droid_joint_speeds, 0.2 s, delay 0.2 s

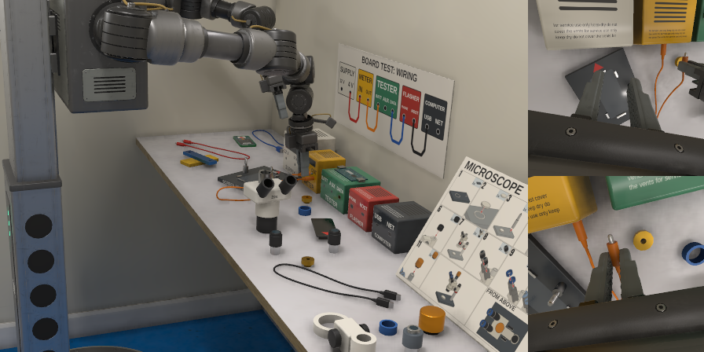R joints 82 -7 -110 51 -67 1 152, 610 -19 81, 10 0 -99, -3 -100 0, 11. L joints 92 29 -102 85 -60 2 131, 630 176 196, 20 -27 -94, -29 -94 20, 29. Torso joints 776. Base. Camera -282 -1813 716, 38 87 -31, 92 -39 3

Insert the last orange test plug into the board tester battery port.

[-0.07, 0.02, -0.06, -0.17, 0.09, 0.05, -0.15, 1.00, 0.00, -0.01, 0.00, -0.01, 0.00, 0.00, 0.00, 0.74, 0.000, 0.000, 0.000, 0.00]
